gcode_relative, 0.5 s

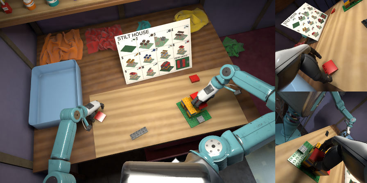R 282 -471 885, 1 1 -100, 28 96 1, 41, tips 14 19 124, 23 75 125, 6 75 125. L 619 -41 842, 0 0 -100, -31 95 0, 48, tips 15 -2 125, 15 -88 125, 6 -43 74. Base. Camera 136 10 1851, 39 -26 -89, -66 -75 -7

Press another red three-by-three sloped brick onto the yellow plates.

T1 G91 G1 X-2.1 Y-1.0 Z0.0 A0.0 B0.0 C0.0 S26.0
T2 G91 G1 X0.1 Y0.3 Z-26.2 A0.1 B-0.1 C2.0 S41.9
T2 M100 (thumb) 0.0 -3.1 -0.1
T2 M100 (index) 0.5 4.5 0.0
T2 M100 (middle) 0.5 0.0 0.5
